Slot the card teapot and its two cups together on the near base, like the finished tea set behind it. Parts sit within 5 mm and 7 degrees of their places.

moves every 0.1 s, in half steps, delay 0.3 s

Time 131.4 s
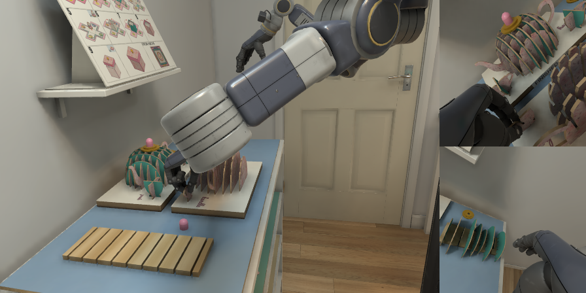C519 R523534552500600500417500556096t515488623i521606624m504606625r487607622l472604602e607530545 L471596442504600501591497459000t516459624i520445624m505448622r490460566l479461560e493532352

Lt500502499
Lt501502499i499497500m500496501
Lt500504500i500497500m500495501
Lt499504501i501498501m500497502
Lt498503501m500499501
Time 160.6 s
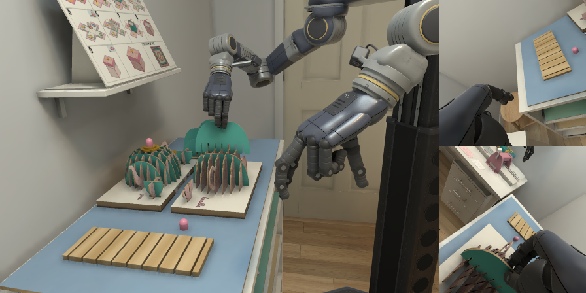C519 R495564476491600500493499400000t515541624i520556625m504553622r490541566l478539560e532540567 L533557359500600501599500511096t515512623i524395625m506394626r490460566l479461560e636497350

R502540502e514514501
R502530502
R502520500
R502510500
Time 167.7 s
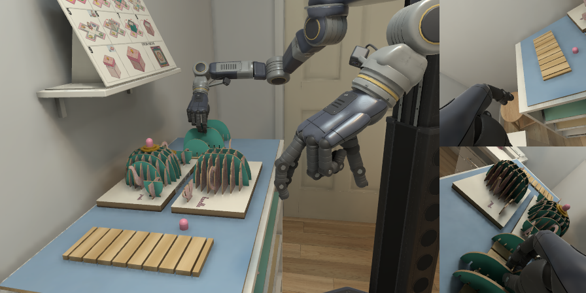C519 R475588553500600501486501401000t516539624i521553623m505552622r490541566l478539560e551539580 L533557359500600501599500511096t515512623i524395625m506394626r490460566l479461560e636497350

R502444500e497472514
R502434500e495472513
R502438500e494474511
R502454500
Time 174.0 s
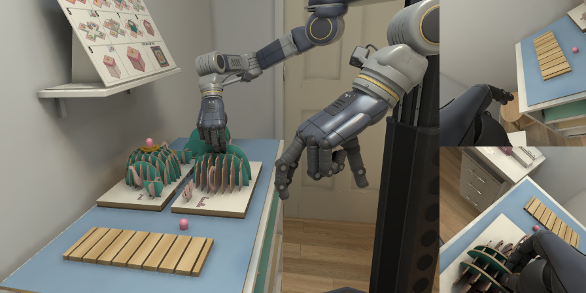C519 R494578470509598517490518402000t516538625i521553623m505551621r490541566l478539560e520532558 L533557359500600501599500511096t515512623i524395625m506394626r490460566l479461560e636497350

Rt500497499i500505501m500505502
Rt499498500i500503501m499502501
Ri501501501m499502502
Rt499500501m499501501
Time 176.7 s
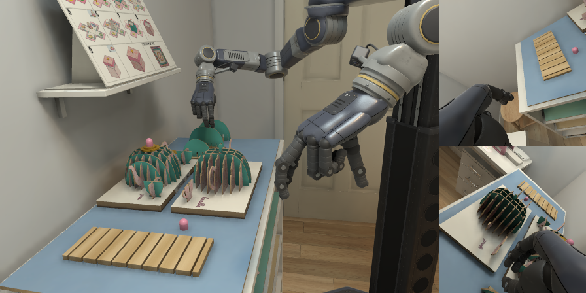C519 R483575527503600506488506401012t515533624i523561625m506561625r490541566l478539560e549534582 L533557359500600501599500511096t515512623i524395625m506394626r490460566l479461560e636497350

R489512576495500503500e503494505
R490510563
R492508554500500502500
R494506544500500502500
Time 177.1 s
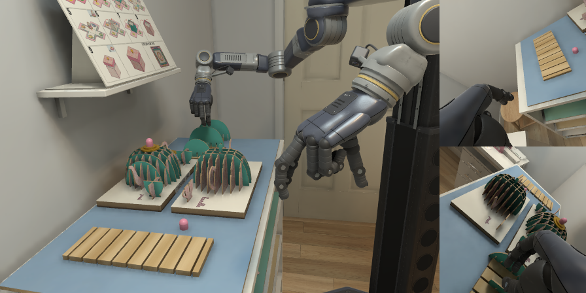C519 R479579547501600502487502401012t515533624i523561625m506561625r490541566l478539560e553534584 L533557359500600501599500511096t515512623i524395625m506394626r490460566l479461560e636497350

R496504538498500502500
R497502522
hold
hold
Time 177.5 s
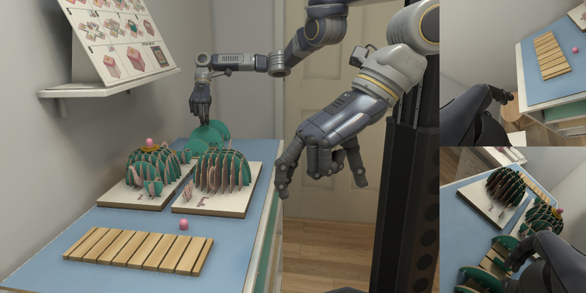C519 R477580558500600501487501401012t515533624i523561625m506561625r490541566l478539560e553533584 L533557359500600501599500511096t515512623i524395625m506394626r490460566l479461560e636497350

hold
hold
R502512500
R502524498
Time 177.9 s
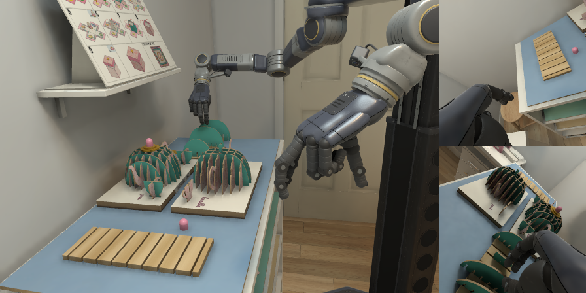C519 R477581560500600500487500401012t515533624i523561625m506561625r490541566l478539560e552533584 L533557359500600501599500511096t515512623i524395625m506394626r490460566l479461560e636497350

R502526498
R502522498502500500500
R502520500
R502518500
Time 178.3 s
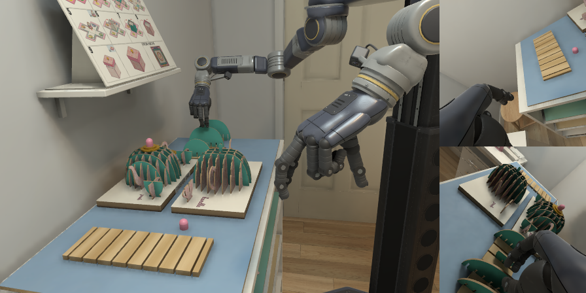C519 R477584560500600500487500401012t515533624i523561625m506561625r490541566l478539560e552534583 L533557359500600501599500511096t515512623i524395625m506394626r490460566l479461560e636497350

R502510498
hold
hold
hold
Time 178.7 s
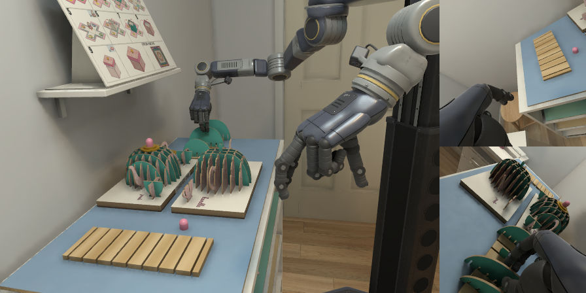C519 R477589560500600501487501401012t515533624i523561625m506561625r490541566l478539560e552536582 L533557359500600501599500511096t515512623i524395625m506394626r490460566l479461560e636497350

Rt501508499i498494498m499494497
hold
Rt501508499m499494498
R502500500t501507499i499495499m499495499
Rt501510498m499495499
Rt502512496i499495498m499494497
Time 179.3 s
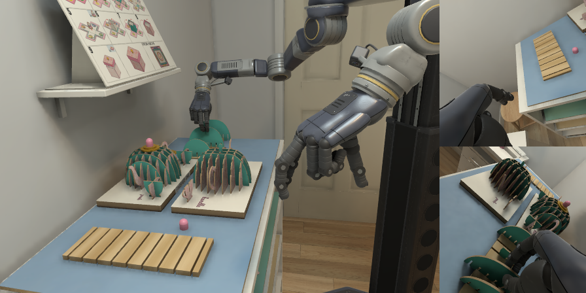C519 R477589560500600501487501401002t515538624i522556624m506556623r490541566l478539560e553536582 L533557359500600501599500511096t515512623i524395625m506394626r490460566l479461560e636497350

Rt502514495i499494498
Rt502514495m500494497
Rt502515494m501494497
hold
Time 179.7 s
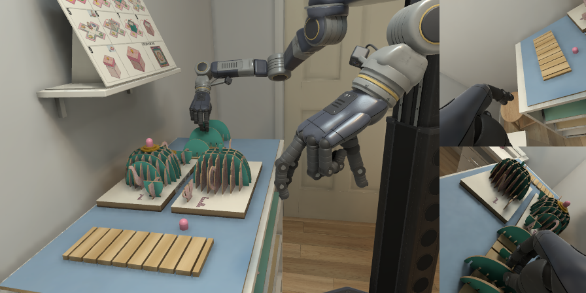C519 R477588560500600501487501401000t515541624i521555624m504553623r490541566l478539560e553536582 L533557359500600501599500511096t515512623i524395625m506394626r490460566l479461560e636497350

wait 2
R502484500e499488506
R502468500e498480510
R502452500
R502440500
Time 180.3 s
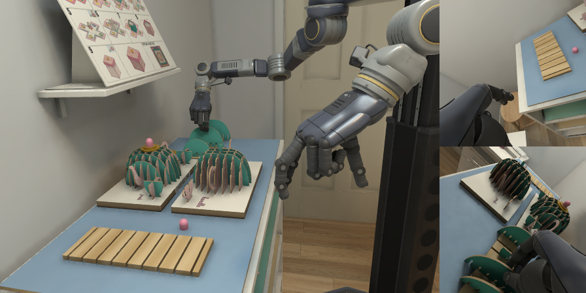C519 R477588560500600501487501401000t516541624i521555624m504554623r490541566l478539560e553536582 L533557359500600501599500511096t515512623i524395625m506394626r490460566l479461560e636497350

R504444501
R502458500
R502478500
hold
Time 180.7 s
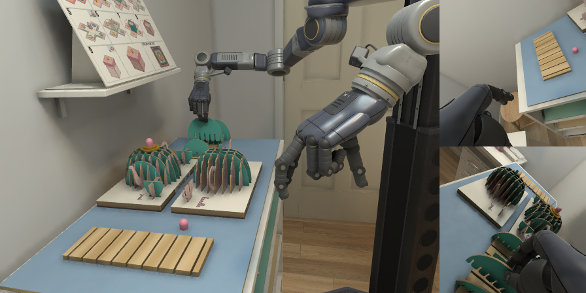C519 R477577560500600501487501401000t516542624i521556625m504553623r490541566l478539560e552532584 L533557359500600501599500511096t515512623i524395625m506394626r490460566l479461560e636497350

hold
hold
hold
hold
R504500499
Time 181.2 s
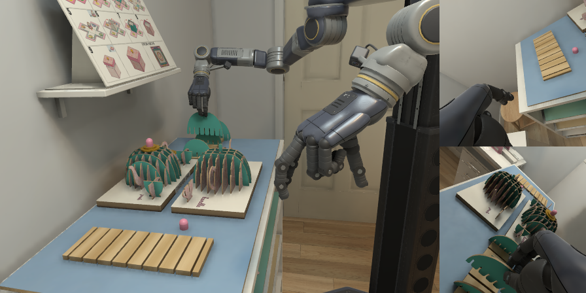C519 R477574560500600501487501401000t516542624i521556625m504553623r490541566l478539560e552530585 L533557359500600501599500511096t515512623i524395625m506394626r490460566l479461560e636497350

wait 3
R503482488
R506466471e499486506
R511466443e499492504
R514474419498500498500e497502497
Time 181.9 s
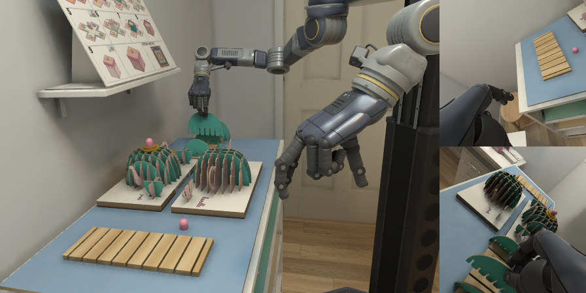C519 R477574560500600501487501401000t516542624i521556625m504553623r490541566l478539560e552530585 L533557359500600501599500511096t515512623i524395625m506394626r490460566l479461560e636497350

R515476405498498498500e491506494
R517476403e487506493
R517476403498498500500e482504490
R516476401e476500489
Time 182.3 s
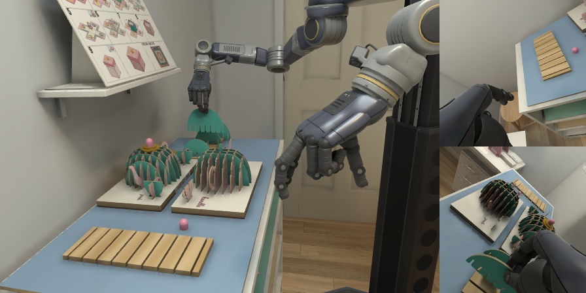C519 R479567548501600501487501401000t516542624i521556625m504553623r490541566l478539560e552529586 L533557359500600501599500511096t515512623i524395625m506394626r490460566l479461560e636497350

R516478401e470498487
R517478403498498500500e465496484
R517476403e458494478
R515476403498498500500e454492476
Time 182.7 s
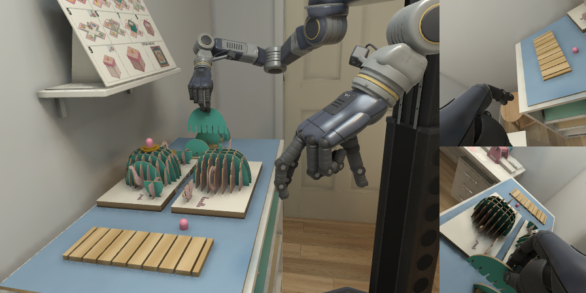C519 R482562527501600500488501401000t516542624i521556625m504553623r490541566l478539560e548529584 L533557359500600501599500511096t515512623i524395625m506394626r490460566l479461560e636497350

R515476403e451488473
R515476403e448486468
R517476403498498500500e443484461
R517476403e442484454
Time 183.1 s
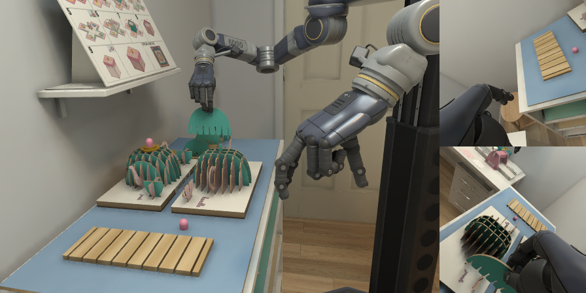C519 R485557505502600500489500401000t516542624i521556625m504553623r490541566l478539560e539528579 L533557359500600501599500511096t515512623i524395625m506394626r490460566l479461560e636497350

R515480403498498500500e443482451
R515486405e446480447
R515506413
R514524427
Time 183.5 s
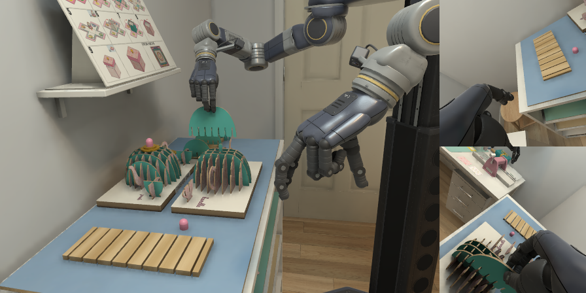C519 R488552483502600499491499400000t516542624i521556625m504553623r490541566l478539560e527524571 L533557359500600501599500511096t515512623i524395625m506394626r490460566l479461560e636497350

R510536455498498500500
R506536483
R502522498
R502506502
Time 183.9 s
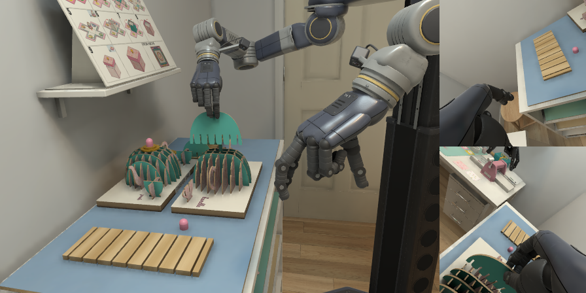C519 R491554464503600499491499400000t516542624i521556625m504553623r490541566l478539560e517522560 L533557359500600501599500511096t515512623i524395625m506394626r490460566l479461560e636497350

hold
hold
hold
hold
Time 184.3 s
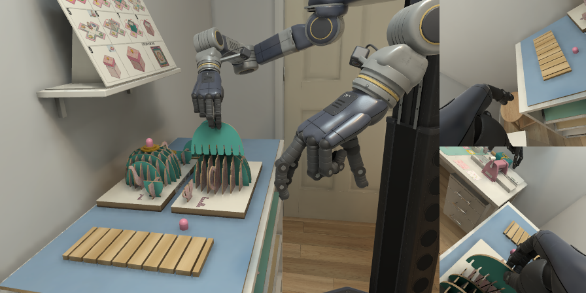C519 R492559461503600499492499400000t516542624i521556625m504553623r490541566l478539560e517526558 L533557359500600501599500511096t515512623i524395625m506394626r490460566l479461560e636497350

hold
R501498504
hold
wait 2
R502506502500500502500
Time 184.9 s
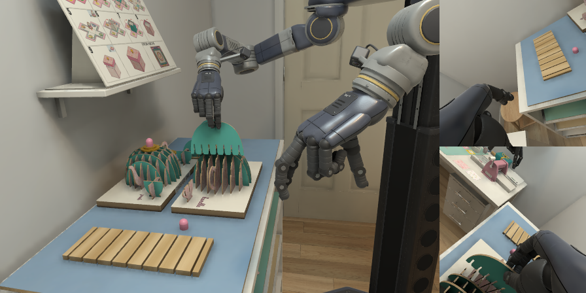C519 R492559461503600498492499400000t516542624i521556625m504553623r490541566l478539560e517526558 L533557359500600501599500511096t515512623i524395625m506394626r490460566l479461560e636497350

R502512502
R503516503
R503520503e502504500
R502528500
R502536500
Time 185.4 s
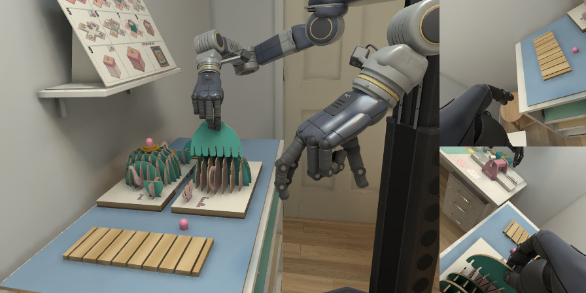C519 R491560461502600498492499400000t516542624i521556625m504553623r490541566l478539560e518527558 L533557359500600501599500511096t515512623i524395625m506394626r490460566l479461560e636497350

R502542502
R502544502
R502542502
R503540503
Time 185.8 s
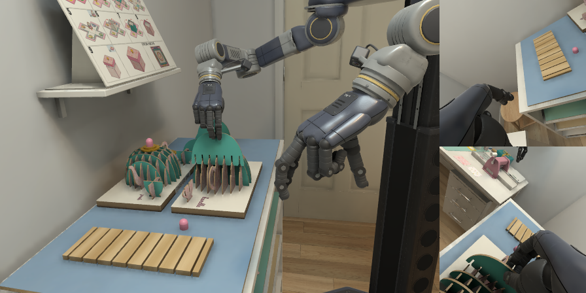C519 R492567461502600498492499400000t516542624i521556625m504553623r490541566l478539560e519529558 L533557359500600501599500511096t515512623i524395625m506394626r490460566l479461560e636497350

R502530502e504508499
R502520502e502502500
R502510502e500502498
Re500504498
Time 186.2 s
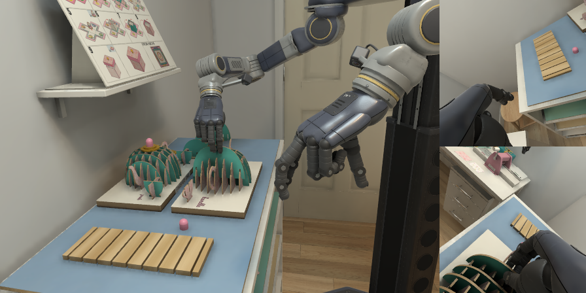C519 R492577461502600498492498400000t516542624i521556625m504553623r490541566l478539560e522535558 L533557359500600501599500511096t515512623i524395625m506394626r490460566l479461560e636497350

hold
hold
Rt499494500i500503500m500504501
Rt499495500i499503500
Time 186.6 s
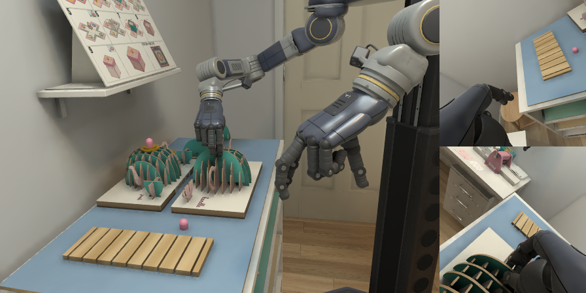C519 R492579461502600498492498400000t516542624i521556625m504553623r490541566l478539560e522535558 L533557359500600501599500511096t515512623i524395625m506394626r490460566l479461560e636497350

Rt499494500i499503500m500504501
Rt499491501i499503500m500505501
Rt500489502i500503500m500503501
Rt501492502i501502500
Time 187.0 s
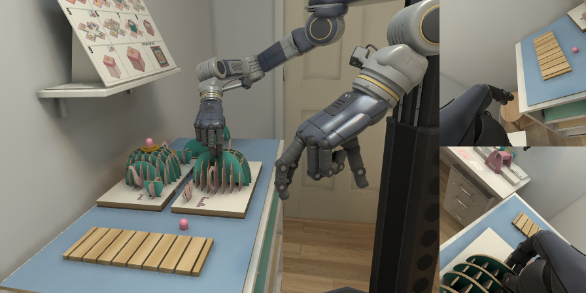C519 R492579461502600498492499400003t515539623i520558625m504557623r490541566l478539560e522535558 L533557359500600501599500511096t515512623i524395625m506394626r490460566l479461560e636497350

Rt502498502m500499500
R502502502t503502501m500499500
Rt503502501
Rt503505500
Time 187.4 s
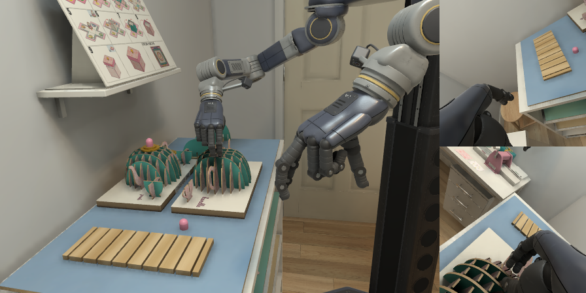C519 R492578461502600498492498400013t515532624i520561625m504560625r490541566l478539560e522535558 L533557359500600501599500511096t515512623i524395625m506394626r490460566l479461560e636497350

R502504500500500500500t503507499
Rt503507498
Rt501503499
Rt500500499
